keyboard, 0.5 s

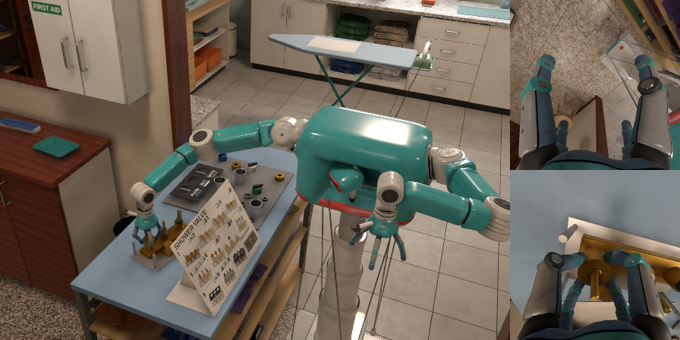R -375 1273 1428, 0 100 -1, 92 0 39, 38, tips 0 -25 123, 25 0 122, 0 26 123, -27 0 122. L 368 957 1047, 0 100 0, -92 0 40, 126, tips 0 73 123, 73 0 123, 0 -73 123, -73 0 123. Base. Camera 1348, 1 55 83, 100 -2 0

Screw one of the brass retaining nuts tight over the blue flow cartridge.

R> r1 e40 x14 thumb 0 -2 1 index 4 0 3 middle 0 3 3 ring -3 0 2
